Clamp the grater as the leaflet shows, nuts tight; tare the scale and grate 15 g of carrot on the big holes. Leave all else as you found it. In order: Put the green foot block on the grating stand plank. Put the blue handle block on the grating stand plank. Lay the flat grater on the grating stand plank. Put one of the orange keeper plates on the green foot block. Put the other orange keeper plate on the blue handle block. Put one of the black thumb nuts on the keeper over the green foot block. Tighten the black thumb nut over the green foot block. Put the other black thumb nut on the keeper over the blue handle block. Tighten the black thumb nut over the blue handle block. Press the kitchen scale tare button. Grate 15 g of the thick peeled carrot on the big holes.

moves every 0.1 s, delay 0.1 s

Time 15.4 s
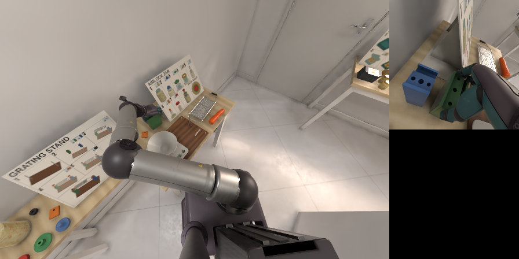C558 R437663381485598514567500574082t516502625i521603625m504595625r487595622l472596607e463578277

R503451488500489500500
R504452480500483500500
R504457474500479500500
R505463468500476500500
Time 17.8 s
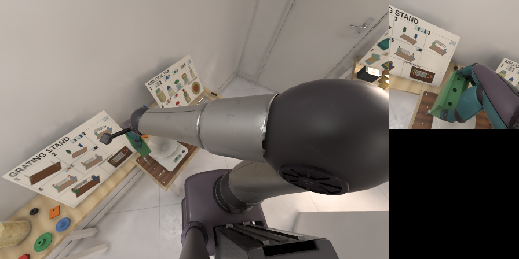C558 R443620313484598486433500574082t515502624i521603625m504596626r487595621l472596607e536523264

R503508477500482500500
R502509488
R501506495499494501500
hold
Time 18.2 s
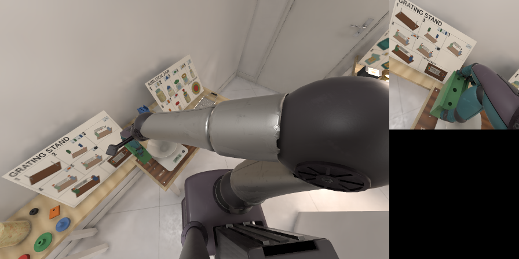C558 R444623305487598484421500561082t515502624i521603625m504596626r487595621l472596607e539523264

hold
R502499499500499500500
hold
hold
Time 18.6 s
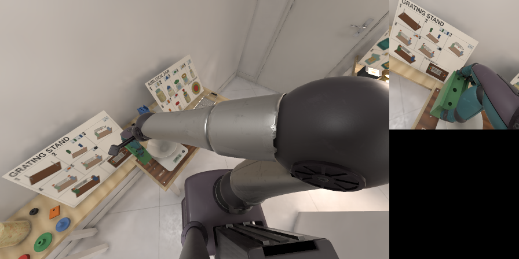C558 R444623305487598483420500560082t515502624i521603625m504596626r487595621l472596607e538523265

R501499500
R501501501
R502503501500499500500
R503505502
R503506502500498501500
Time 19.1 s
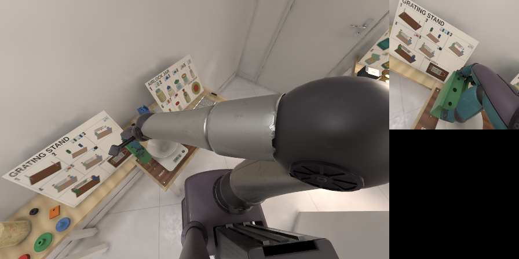C558 R444624305487598483419500559082t515502624i521603625m504596626r487595621l472596607e538523265

R503506502
R502505502
R502505501
R501505500i499490503m501490500r501494501
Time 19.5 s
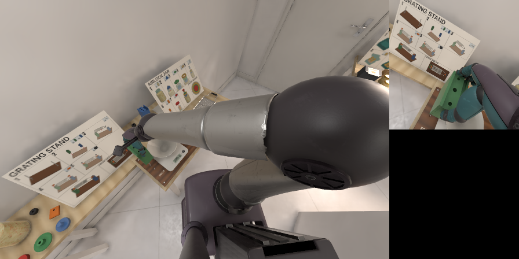C558 R444626306487598482418500558082t515502624i521603625m504596626r487595621l472596607e536523265

R501505500
R501505500
R502504500
hold
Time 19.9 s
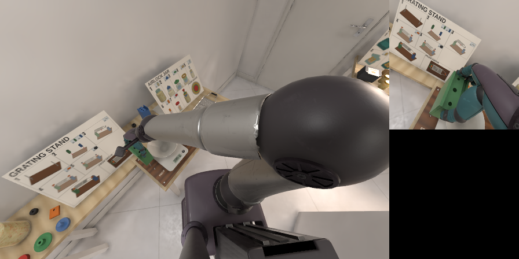C558 R444628306487598482418500558082t515502624i521603625m504595626r488595622l472596607e535524265

hold
R501500500
hold
hold
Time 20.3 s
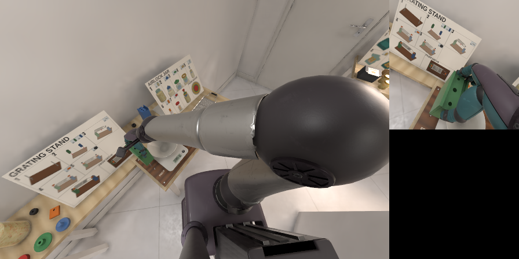C558 R444628306487598482418499558082t515502624i521603625m504595626r488595622l472596607e534524265

hold
R501507500
R501517499
R501528499
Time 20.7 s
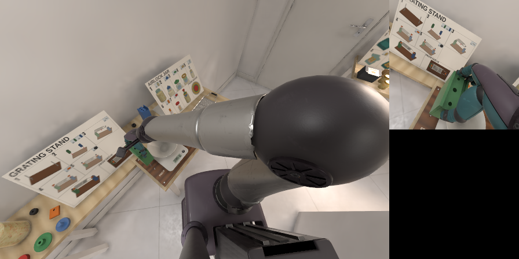C558 R444629306487598482418499558082t515502624i521603625m504595626r488595622l472596607e534524265

R501535500e472504515
R502536500e473505522
R503534500e475506522
R503531500
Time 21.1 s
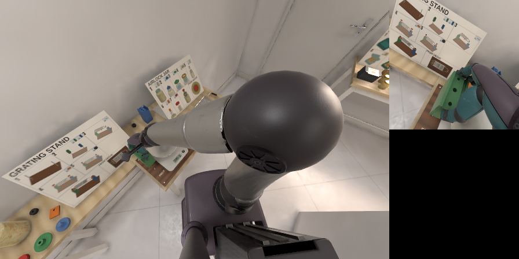C558 R444639306487598482418499558082t515502624i521603625m504595626r488595622l472596607e526525269

R502532499499500500500
R502536499
R501537500500500500500
R502534500
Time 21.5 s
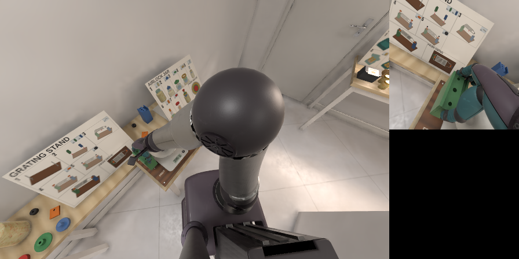C558 R444649305487597481418500558082t515502624i521603625m504595626r488595622l472596607e517527273

R502527500
R502520500i499490503r500495500
R501515500
R501510500
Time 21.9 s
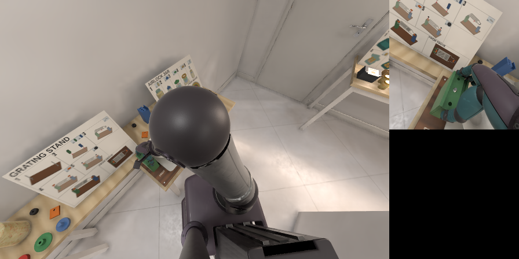C558 R445659306487597482418500558082t515502624i521603625m504596626r488595622l472596607e505532271

R501507500t500516500i500495501m500495500r500497500
Rt500499500i501500500m500499500r500499500
R501501499t500497500i500502499m500502500r500502500l500502499
Rt500496500m500504500r500504500l500504498
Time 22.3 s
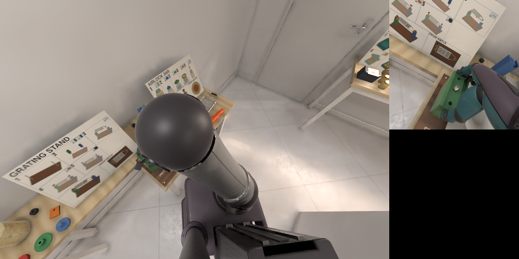C558 R445662306487597482418500558083t515502624i521603625m504597626r487596621l472596607e501534271

Rt500487499m500510500r501507500l500507497
Rt500487498i500501500m500508500r500507500l500506497
Rt500492498r500506500
Rt500499500
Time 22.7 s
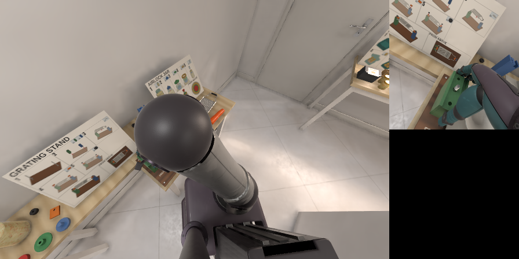C558 R445662306487597482418500558096t515489623i521605624m504605626r488603622l472602603e501534271

hold
hold
hold
Rl500501500
Ri501500500
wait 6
Ri499500500
hold
hold
hold
hold
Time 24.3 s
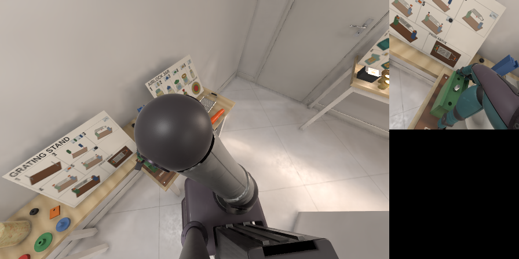C558 R445662306487597482418500558096t515488623i521606624m504606626r487607622l472603603e501534271

hold
hold
hold
Ri501500500
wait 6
Ri500501500
hold
Ri499500500
hold
hold
hold
Ri500499500
hold
hold
hold
hold
hold
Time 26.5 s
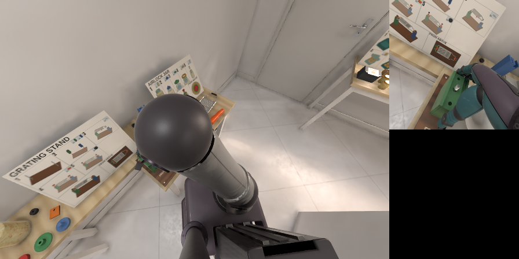C558 R445662306487597482418500558096t515488623i521605624m504606626r487607622l472603603e501534271

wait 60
R500488502
R499476506
R495468522
R491468539t500510501i500492501m500494499r500494500l500495503
R487474555t500516501i500483501m500488499r500488500l500490505e515499531
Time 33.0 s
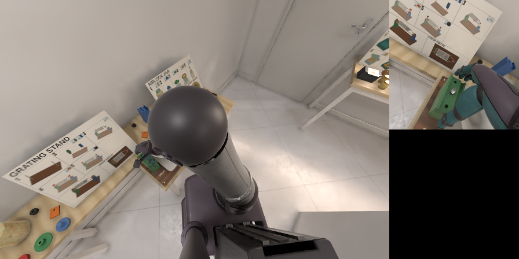C558 R444657307487597482418500558096t515488623i521605624m504606626r487607622l472603603e507531273

R485481564501501500500t500515501m500489500r500488500l500490505
R485487567t500505500i500494500m500488500r500488500l500496502
R485491568t500504500i500497500m500495500r500495500l500496501
R485494568m500495500r500496500
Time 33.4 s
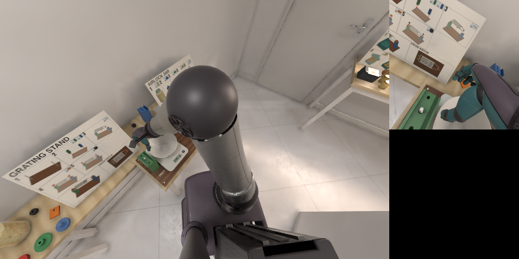C558 R439650325487597482419500558072t515504624i521589625m504593625r487592622l472593608e509532282

R485495568t500506500i500496500m500501500r500498500
R485496568501501499500t500501500i500499500m500500501e471524525
R485495568m500498500e471526525
R485496568e471529527
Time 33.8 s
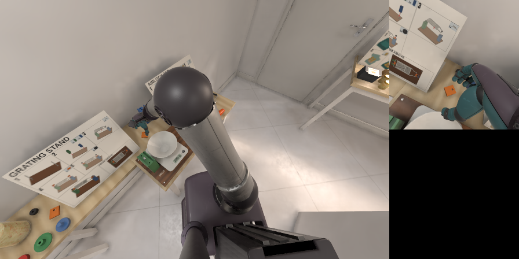C558 R434649346487598482419500558065t515508624i521586625m504590625r487588622l473586610e502538290

R484496567e474532530
R484497567e476535533
R484499567501501500500e478539535
R485502567e480543538
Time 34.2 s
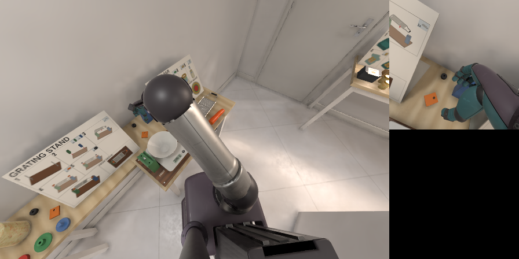C558 R428648370488598483419501559065t515507624i521587625m504587625r487588622l473586610e491550301

R485507564
R489514551
R492519534
R497516518
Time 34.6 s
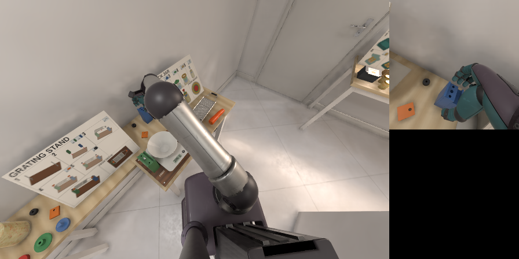C558 R423650388489598483419501559065t515507624i521587625m504587625r487588622l473586610e487563312

R499509508
hold
hold
hold
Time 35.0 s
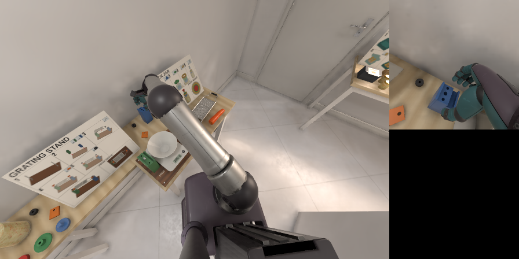C558 R423654391488598483419500559065t515507624i521587625m504587625r487588622l473586610e487565314

hold
R500506498t500504500i500496500m500496500r500495500l499499499
R499513496500501500500t500508500m500498500l499499499
R499520495t500503500m500497500l499501499
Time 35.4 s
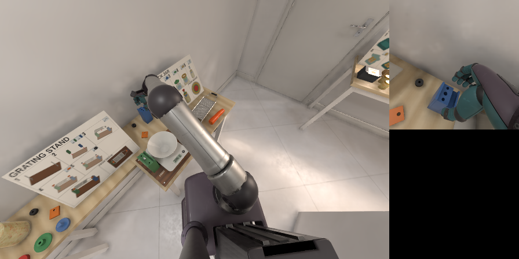C558 R422655392488598483420500559061t515509624i521585625m504585625r488585622l473584611e487566314

R498522495t500509500i500495500m500497500r500499500l499502498
R499521495t500499500i501500500m500498500l499503498
R499519496l500499499
R499515496500501501500i500502500l500502499
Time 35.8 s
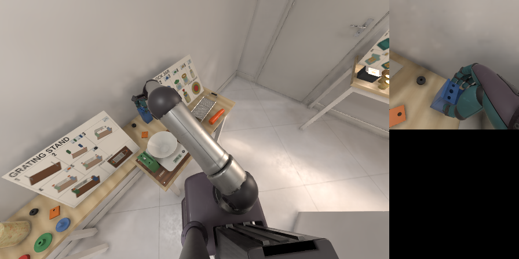C558 R422662390488598483420500560054t515513624i521582625m504583625r488583622l473584609e486568315

R500511497l500501500
hold
hold
hold
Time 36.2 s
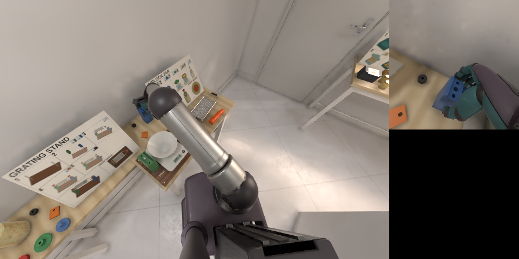C558 R421665390487598483420500561056t515511624i521583625m504583625r488583622l472585609e486569316

Rt500505500i500495500m500495500r500495500l500495500
hold
Rt500505500i500495500m500495500r500495500l500496500
Rt500504500i500495500m500495500r500495500l500496500
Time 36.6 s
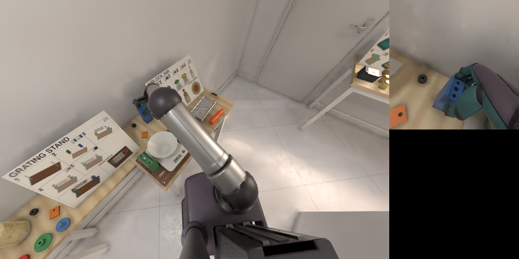C558 R421665390487598483421500561048t515515624i521578625m504578625r488579622l473581609e486569316

Rt500504500i500495500m500495500r500495500l500496500
Rt500504500i500496500m500499500r500495500l500496500
R501499499t500510499m500499500r500499500l500496500
Rt501521496i500492499m500496499r500498499
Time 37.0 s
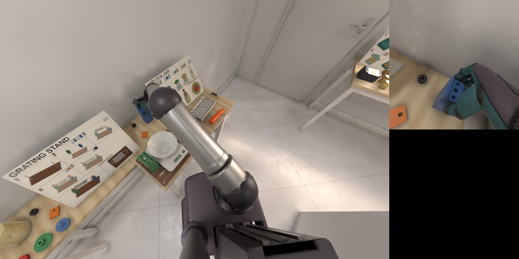C558 R421665390487598483421500561043t515517625i521575625m504576625r487575622l472576609e486569316

Rt502529492i500486497m500492498r500496499
hold
Rt502528492i500483496m500489497l500497500
hold
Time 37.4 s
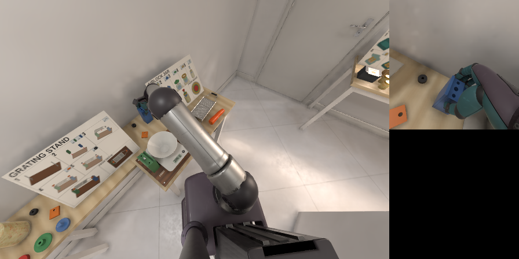C558 R421665390487598483420500561040t516520624i521575625m504575625r487575622l472573609e486569316

Rt501528492
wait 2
R507493489e500490492
R514487479
R520481473496504500500
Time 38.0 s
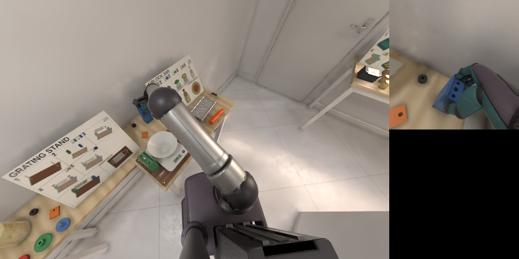C558 R421665389487598483421500561040t516520624i521575625m504575625r487575622l472571609e486569316

R522479474491508499500
R521481479485512498500
R519484485482514497500t500528492
R519486489481516496500
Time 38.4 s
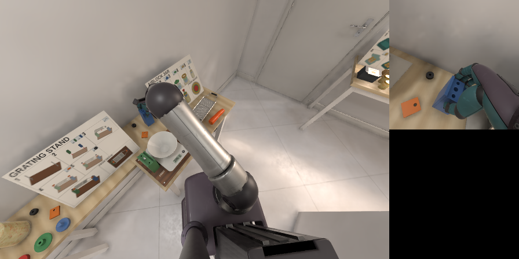C558 R428659381486596475426507567040t516520624i521575625m504575625r487575622l472571609e488560310

R519487491481518495500
R519487492482519495500
R520486493482519494500
R520486494483519493500e494501493
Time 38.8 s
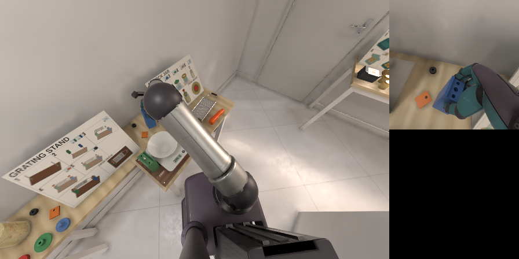C558 R432656378485591461438522575040t516520624i521575625m504575625r487575622l472571609e487559308

R520487495483520493500e493502493
R520487496485520492500
R521487496486521492500
R522487497486521491500
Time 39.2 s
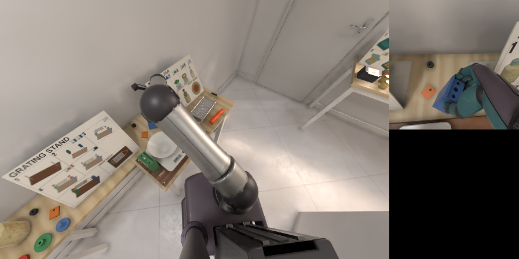C558 R439652376481583448459542581040t516520624i521575625m504575625r487575622l472571609e485558305

R522487497487522491500t499528492r501496499
R522487498488522490500
R522486498489522490500
R521486498489522490500
